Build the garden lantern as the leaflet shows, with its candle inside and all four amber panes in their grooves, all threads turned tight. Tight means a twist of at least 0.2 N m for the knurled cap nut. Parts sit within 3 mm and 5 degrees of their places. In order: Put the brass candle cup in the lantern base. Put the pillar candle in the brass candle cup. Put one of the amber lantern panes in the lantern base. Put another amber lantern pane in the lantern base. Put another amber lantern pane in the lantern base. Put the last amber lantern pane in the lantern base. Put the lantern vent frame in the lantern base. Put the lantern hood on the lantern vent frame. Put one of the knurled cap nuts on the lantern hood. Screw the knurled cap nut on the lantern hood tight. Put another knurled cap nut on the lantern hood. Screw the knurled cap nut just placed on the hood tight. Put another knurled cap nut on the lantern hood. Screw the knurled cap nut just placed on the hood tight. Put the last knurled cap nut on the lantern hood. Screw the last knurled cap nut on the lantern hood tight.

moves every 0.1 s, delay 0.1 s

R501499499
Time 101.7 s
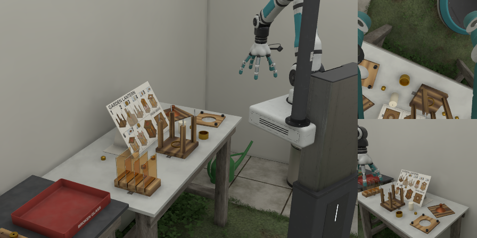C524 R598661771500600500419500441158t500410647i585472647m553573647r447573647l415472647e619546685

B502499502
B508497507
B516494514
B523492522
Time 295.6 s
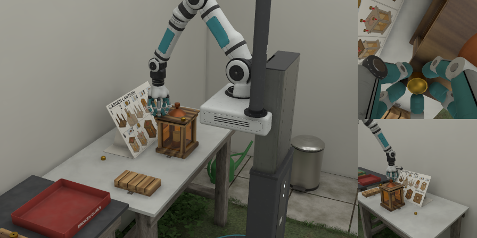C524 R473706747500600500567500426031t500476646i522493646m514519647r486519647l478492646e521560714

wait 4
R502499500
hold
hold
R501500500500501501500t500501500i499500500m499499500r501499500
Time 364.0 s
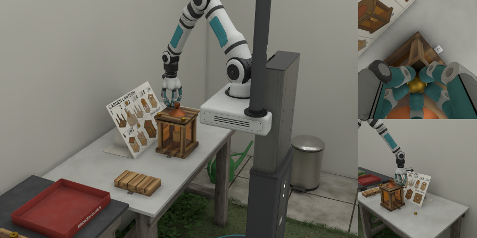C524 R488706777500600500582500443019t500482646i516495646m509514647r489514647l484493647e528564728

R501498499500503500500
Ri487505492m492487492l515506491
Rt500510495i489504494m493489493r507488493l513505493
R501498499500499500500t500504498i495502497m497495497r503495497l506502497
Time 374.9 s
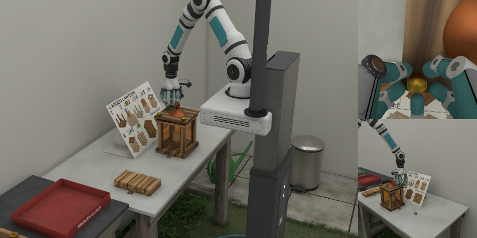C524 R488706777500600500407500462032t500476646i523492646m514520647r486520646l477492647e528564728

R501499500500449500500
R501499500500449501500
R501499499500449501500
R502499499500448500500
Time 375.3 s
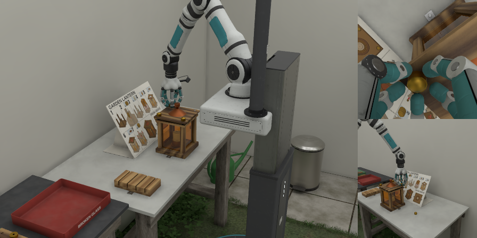C524 R487706777500600500459500409032t500476646i523492646m514520647r486520646l477492647e528564728

R501499500500448500500
R501499500500462500500
R501500500500483500500
hold
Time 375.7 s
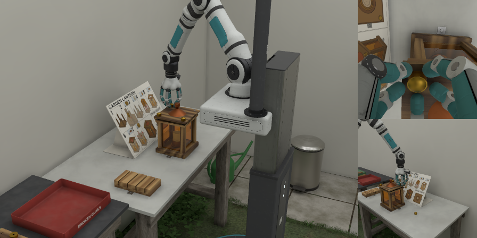C524 R488706777500600500528500404032t500476646i523492646m514520647r486520646l477492647e528564728

hold
Rl501501499
Rt500503500i497501500m498496499r502498500l505502499
R501499499500505500500t500507500i494502500m496494500r504495500l505502500
R501499499500523500500t500510500i491503500m494492500r506492500
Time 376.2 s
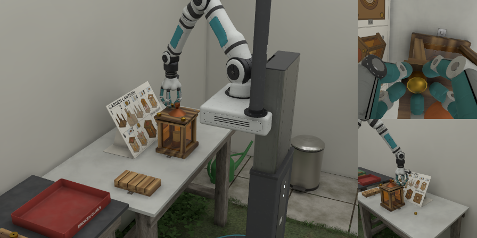C524 R488706777500600500531500405031t500476646i523492646m514519647r486519646l478493646e528564729

R501499500500541500500t500504500i495502500m497496500r503496500l505501500
R501499500500549500500t500499500i495502500m500499500r503496500l501500500
R501500499500551500500t500504498i495501498m496495497r503496498l505501498
R501500499500552500500t500511495i487504493m491487492r508489493l513504493
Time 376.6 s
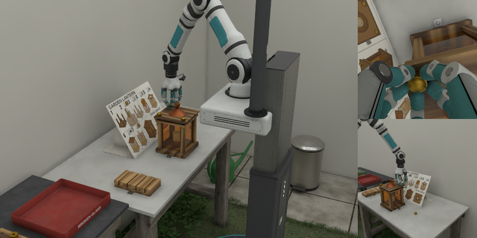C524 R488706777500600500480500402021t500481647i518494647m511515648r489515647l482494648e528564728

R501499500500551500500t500517491i480507487m486482486r512483487l521506487
R501499500500551500500t500518490i479508485m485481485r513481485l523507485
R501499500500551500500i479507486l522507486
R501499500500551500500
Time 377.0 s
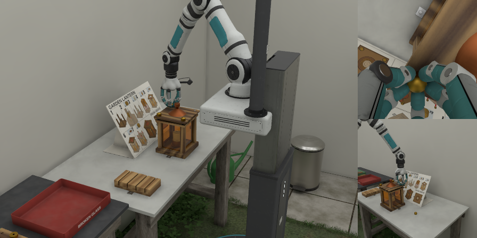C524 R488707777500600500418500443018t500483647i516495646m511514647r491514646l483494646e528564728

R501498500500552500500
R501498499500552500500
R501499499500551500500
R501498500500551500500
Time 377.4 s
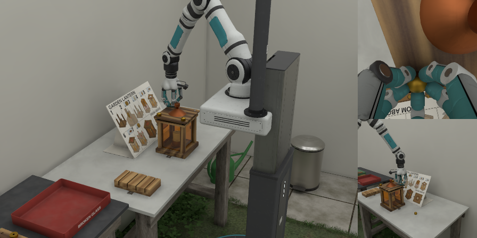C524 R488707777500600500401500517018t500483647i516495646m511514647r491514646l483494646e528564728

R501498500500551500500
R501499500500552500500
R501498499500552500500
R501498499500551500500r512481486l520508487
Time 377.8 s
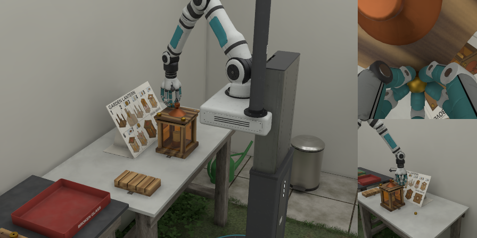C524 R488707777500600500441500581018t500483647i516495646m511513647r491514646l483494646e528564728

R501498499500551500500
R501498499500551500500
R501498499500551501500
R501498499500552501500
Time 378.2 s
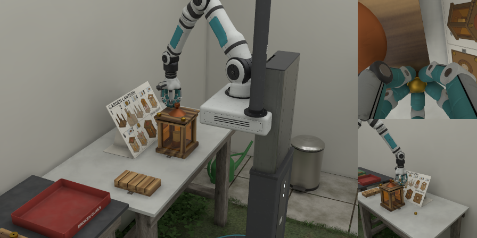C524 R488707777500600500513500599018t500483647i516495646m511514647r491514646l483495646e528564728

R501498499500552500500
R501498500500552500500m483483485r509479485l521504487
R501498499500551500500i482511487m481485486r507477486l522500487
R502498499500551500500i484514487m480487486r504476486l523496487
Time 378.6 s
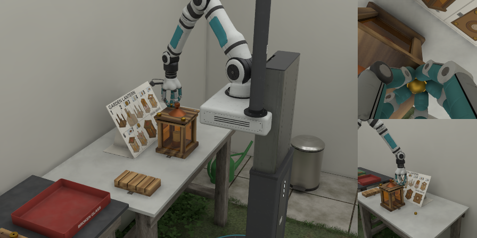C524 R487707777500600500579500562017t500483646i513490646m513510646r495516646l483500646e528564728

R501498499500552500500i484516487r503475486l523495487
R501498499500552500500i485517488m479488487r502475487l523494488
R501498499500552500500i485518488m478489487r501474486l524493488
R501498499500552500500i486520488m478490487r500473486l524491487
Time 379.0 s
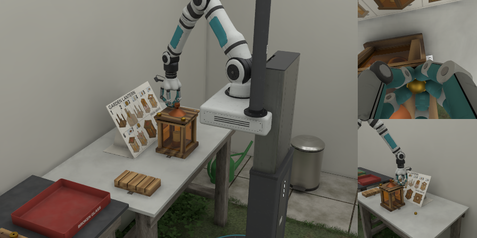C524 R488707777500600500600500491017t500483646i512489645m513509646r496517645l483501646e528564729

R501498499500539500500t501516491i487522488m477491487r498472486l525489487
R501498499500519500500t501516491i488523488m476492487r496471486l525487487
Rt501516490m474494487r496471486l526485486
R501499499500497500500
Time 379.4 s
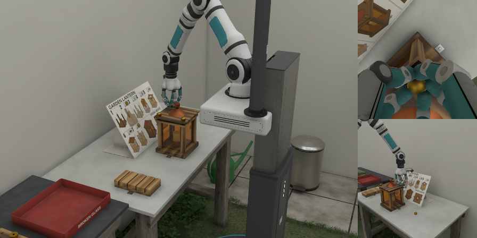C524 R488707777500600500581500442018t500483647i512488645m514508646r498518645l483502646e528564729

Rt501518490i486518487m475496488
hold
Rt501519490i484514488r504476486
hold
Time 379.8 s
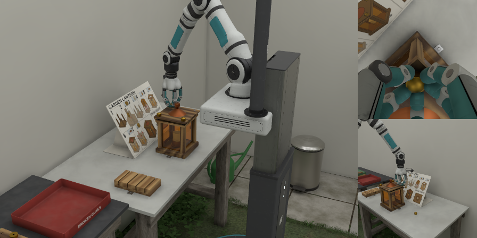C524 R488707777500600500584500445017t500481647i516497646m511510646r490513646l482500646e528564729

Rt500510495i491506494m489495494r504489494l515495493
R499499500t500500499i499500500m500499500r501500500l500501500
Rt500499500i501500500m501500500r499500500l499500500
Rr499500500
R500499500t500499500i500500499m499501499r498499499l499498500
Rt500499500i501500499m499501499r499499499l499498500
Rt500495500i504499499m501504499r496502499l496496500
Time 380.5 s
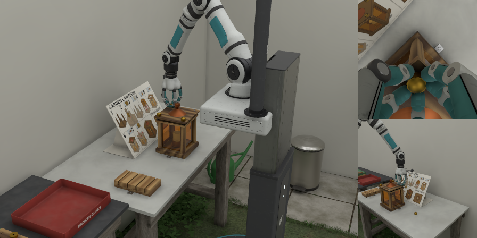C524 R488707777500600500583500444022t500480647i518496647m514511646r490516647l480501646e528564729

Ri507497500m502509500r495505500l494493500
R501499499t500496499i506497501m502511500r495506500l496493500
Ri503497501m501507501r498504501l498496501
R501492499i502498500l500498500
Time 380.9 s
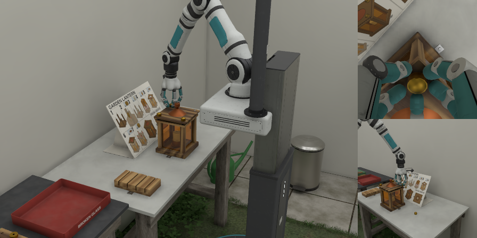C524 R488706777500600500583500444033t500475647i523494646m515518646r485519646l475495646e528564729

R501479499t500496500i504497500m502503500r498503500l497498500
R504469504500492500500t500492500i508497500m504505500r496505500l494497500
R510465513500479500500t500493500r496505500
R515474521500468500500
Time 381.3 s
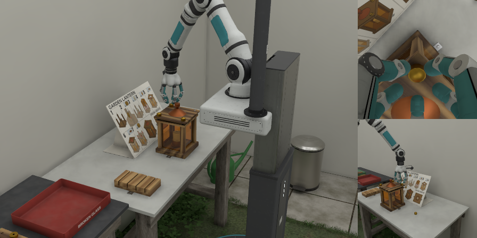C524 R488699778500600500585500448041t500471647i527491646m517523646r483523646l473492646e531560725

R519493526500460500500i502499500m501502500l498499500
R520510528500456500500
R520520529500455500500
R520526528500454500500
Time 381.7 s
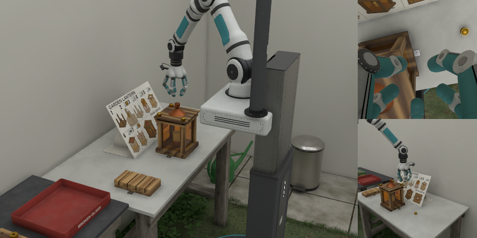C524 R495695788500600500600500501050t500467646i532490646m520526646r481526647l469490647e535560728

R521535527501455500500
R520542527501457500500
R519545525501459500500
R517546524501460500500
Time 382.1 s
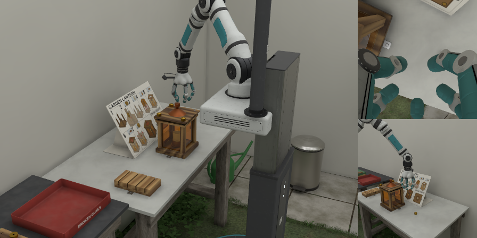C524 R504710801500600499578500563050t500467646i532490646m520527646r480526647l469490647e535570741

R517547523501461500500
R517547522501463500500
R516545521501464500500
R514539519501468500500
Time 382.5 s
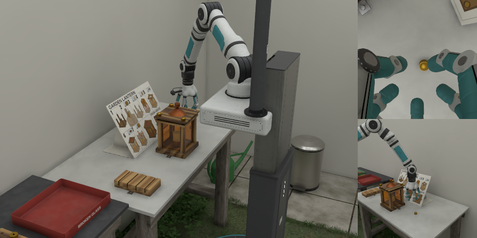C524 R511731811500600500530500595050t500467646i532490646m520527646r480526647l469490647e535587754

R511531515501474501500
R508521510501482501500
R504509504501492500500
R501501500
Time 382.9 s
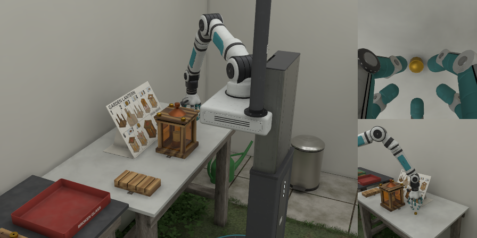C524 R516745818499600500491500600050t500467646i532490646m520527646r480526647l469490647e537600762

hold
R500499498500500500500
hold
hold
hold
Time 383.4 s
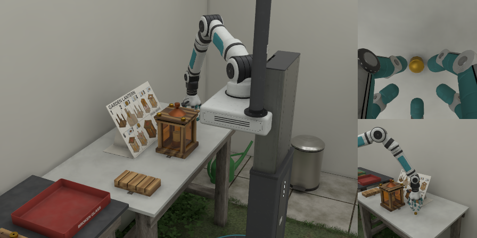C524 R516746818500600500490500599050t500467646i532490646m520527646r480526647l469490647e537601762

R501507499t500501500r501499500l501500500
R501516499t500504500i496501500m498497500r503496500l504501500
R501521499t500505500m497497500l505502500
R501521499t500505500m497497500r503496500l505502500
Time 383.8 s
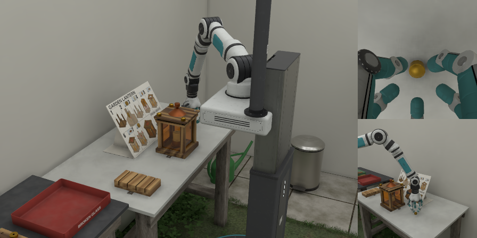C524 R516750818500600500490500599046t500469646i530490646m519526646r482525647l471490647e536604763

R501517499t500504500i496502500m497496500r502497500l504501500
R501512499t500502499i497501499m498497499r503497498l504501498
Rt500507497i489504496m494491496r507491495l511503495
R500501499t500501500i498500500m499499500r501500500l501500500
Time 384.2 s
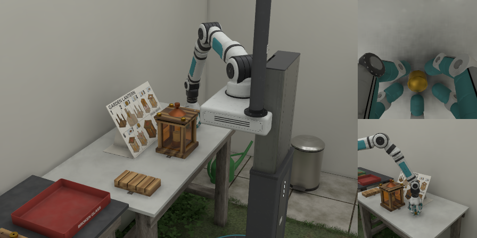C524 R516758818500600500490500599036t500474646i526492646m516522646r485521646l476492646e536610764

Rt500503499i496501499m498496499r502497499l504501499
Rt500506497i492503496m495493496r505493496l508503496
Rt500498501i503499501m502502501r498503501l496499501
hold
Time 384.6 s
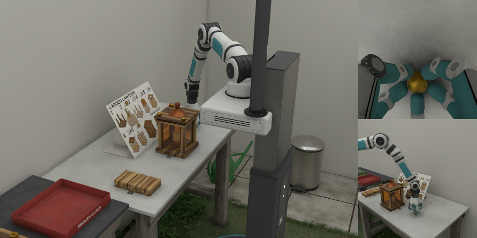C524 R516758818500600500490500599023t500479644i519494643m511515643r489515643l483494643e536611765

Ri507498504m504506504r495507504l491497504
Ri503499502m502503502r497503502l496499502
Rt500502501i498501501m499499501r501498501l502501501
R501498499500499500500t500506500i494502500m496495500r504494500l507502500
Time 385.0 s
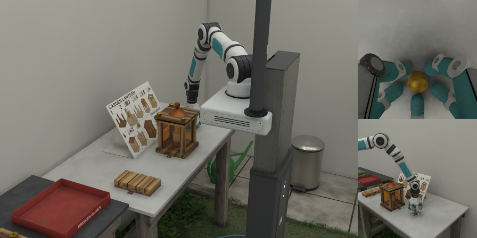C524 R516758818500600500490500599036t500474646i525492647m515521647r485521647l475492647e536611765

Rt500510500i491503500m494492500r506492500l510503500
R500499499500500500500i489503500m493491500l510503500
Rt500503498i494502497m497495497r503496497l505502497
Rt500506496i490503494m495492494r506492494l508503494
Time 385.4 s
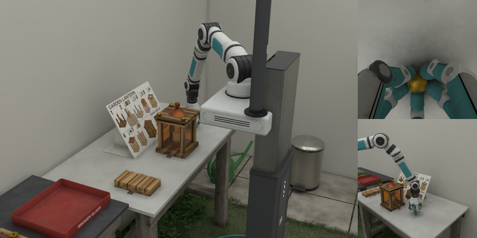C524 R516758818500600500489500599021t500482647i518494648m511515648r489515647l483494648e536610765

Rt500510494i486505491m492489491r509488491l513504491
hold
Rr508490493
R501491498500499500500t500505498i491504495m495493496r506493496l508502496
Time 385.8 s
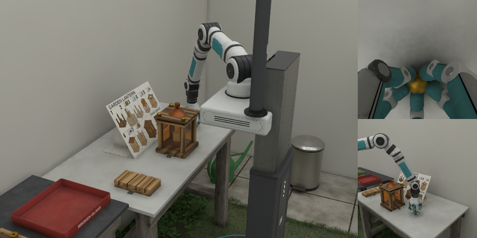C524 R516758818500600500489500599019t500483645i517494646m510514646r489514646l484495645e536611765

R501479495500495500500
R501466488500484500500t500506497
R501457479500470500500
R501452472500460500500i489503494m494492495r507492495l509502496
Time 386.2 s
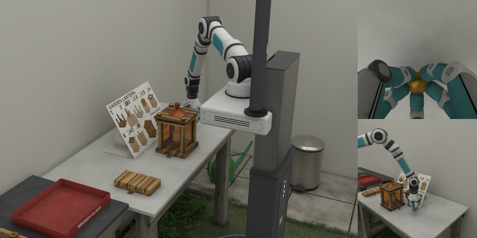C524 R516748815500600500472500596019t500483646i517494646m510514646r489514646l483495646e536603762

R501450470500456500500t500507496i488504493m493490494r508491494l511503495
R501450469500455500500t500508496i487504492m493489493r509490493l512503494
R501450469500455499500t500509495i486505492m492488492r510489492l513504493
R501451469499455499500
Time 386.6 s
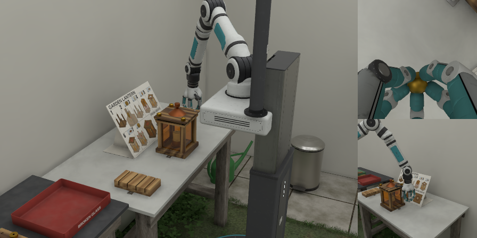C524 R516726802500600501419499559019t500483646i517494646m510514646r489514646l483495646e538581752

R501451469499455499500l513503493
R501456468499454500500m492489493
R502465467499453500500
R502472467499452500500
